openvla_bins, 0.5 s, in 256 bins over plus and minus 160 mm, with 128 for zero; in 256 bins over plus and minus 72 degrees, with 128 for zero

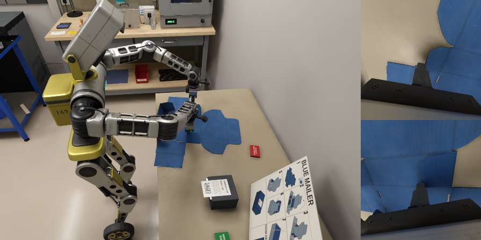R 44 60 1291, 0 58 82, 5 82 -57, 0. L 79 -115 1446, 1 73 68, -9 68 -73, 0. Base. Camera 945, 0 -73 -68

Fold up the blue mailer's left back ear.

128 128 128 128 128 128 0 124 144 87 112 127 129 12 128 128 128
